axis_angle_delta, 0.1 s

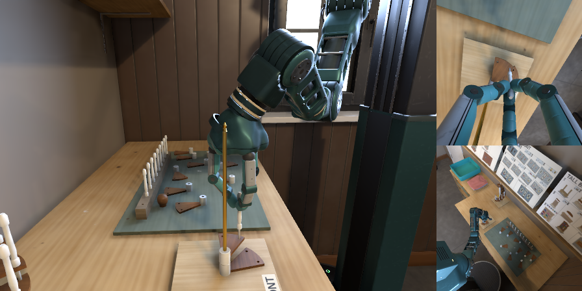R 426 383 119, -3 2 -100, -98 21 3, 1, tips 0 -7 152, 9 5 152, -8 4 152. Base. Camera 473 779 337, -3 -96 -28, -100 3 -1

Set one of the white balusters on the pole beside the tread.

position: -0.1 0.1 -0.2; gripper: 0.0; thumb: 0.0 0.8 -0.4; index: -1.1 -0.7 -0.6; middle: 1.1 -0.7 -0.6
base: 0.0 0.0 0.0
